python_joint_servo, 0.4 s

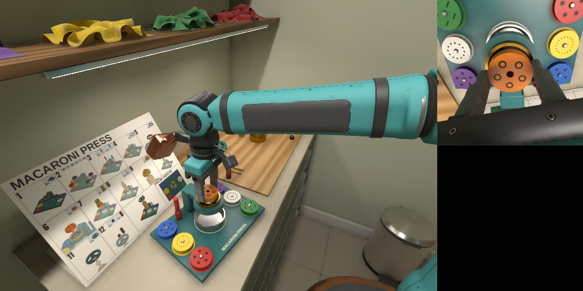R joints -2 -7 107 0 80 6, 586 21 138, 0 0 -100, 6 100 0, 54. Camera 337 404 559, 41 -75 -52, -89 -46 -4
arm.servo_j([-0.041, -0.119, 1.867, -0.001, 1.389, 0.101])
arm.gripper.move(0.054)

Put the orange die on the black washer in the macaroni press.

arm.servo_j([-0.039, -0.119, 1.871, -0.001, 1.384, 0.099])
arm.gripper.move(0.044)
